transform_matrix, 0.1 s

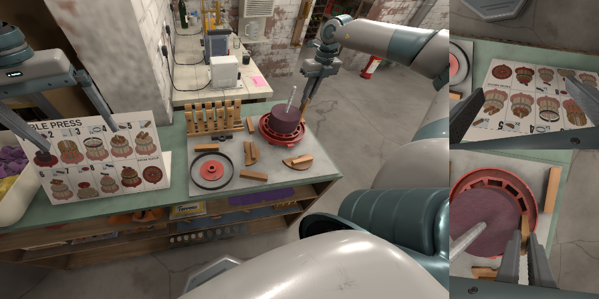R 541 -633 188, 0 0 -100, -28 -96 0, 11. L 520 143 334, 0 0 -100, 0 100 0, 128. Base. Camera 125 -36 609, 58 -28 -76, -44 -90 0
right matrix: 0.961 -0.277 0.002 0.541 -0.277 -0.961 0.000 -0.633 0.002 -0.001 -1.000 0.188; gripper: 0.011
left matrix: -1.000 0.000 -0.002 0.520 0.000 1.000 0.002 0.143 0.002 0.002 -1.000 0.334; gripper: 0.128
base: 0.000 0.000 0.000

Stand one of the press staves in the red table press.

right matrix: 0.961 -0.278 0.003 0.540 -0.278 -0.961 0.000 -0.633 0.002 -0.001 -1.000 0.181; gripper: 0.000
